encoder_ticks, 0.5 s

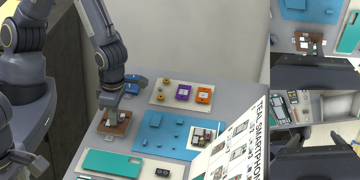R joints -6 -1 -25 100 -20 74 -15, 347 -394 229, 0 0 -100, 0 -100 0, 110. L joints -31 35 -13 117 -19 37 37, 382 95 43, 0 0 -100, 3 -100 0, 10. Torso joints 522. Base. Camera 711 -809 879, -22 76 -60, 96 28 0
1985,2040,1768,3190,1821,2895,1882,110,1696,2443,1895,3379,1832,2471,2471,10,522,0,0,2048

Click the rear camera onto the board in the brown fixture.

1985,2039,1768,3191,1821,2895,1882,110,1700,2451,1894,3380,1831,2462,2471,0,522,0,0,2048
